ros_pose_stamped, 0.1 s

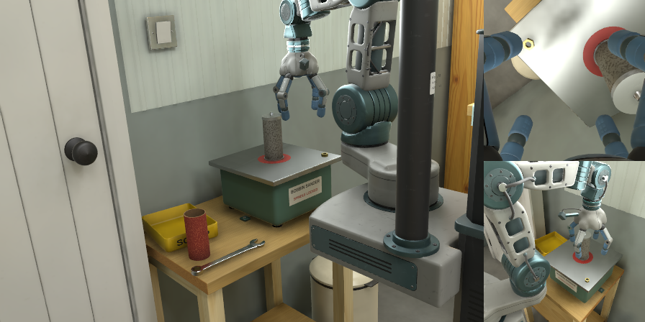R 457 -122 290, 0 0 -100, 99 12 0, 112, tips 0 -65 158, 67 0 158, 0 66 158, -67 0 158. Camera -452 820 566, 75 -59 -30, -64 -77 -8
pose: {position: {x: 0.4575, y: -0.1220, z: 0.2901}, orientation: {x: 0.663, y: 0.749, z: 0.000, w: 0.003}}
gripper: {position: 0.1117}
thumb: {thumb_x: 0.0000, thumb_y: -0.0649, thumb_z: 0.1577}
index: {index_x: 0.0666, index_y: 0.0000, index_z: 0.1577}
middle: {middle_x: 0.0000, middle_y: 0.0658, middle_z: 0.1577}
ring: {ring_x: -0.0666, ring_y: 0.0000, ring_z: 0.1576}

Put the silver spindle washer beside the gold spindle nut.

pose: {position: {x: 0.4848, y: -0.0960, z: 0.3110}, orientation: {x: 0.685, y: 0.728, z: -0.002, w: -0.001}}
gripper: {position: 0.0913}
thumb: {thumb_x: 0.0000, thumb_y: -0.0529, thumb_z: 0.1577}
index: {index_x: 0.0556, index_y: 0.0000, index_z: 0.1577}
middle: {middle_x: 0.0000, middle_y: 0.0548, middle_z: 0.1577}
ring: {ring_x: -0.0547, ring_y: 0.0000, ring_z: 0.1576}
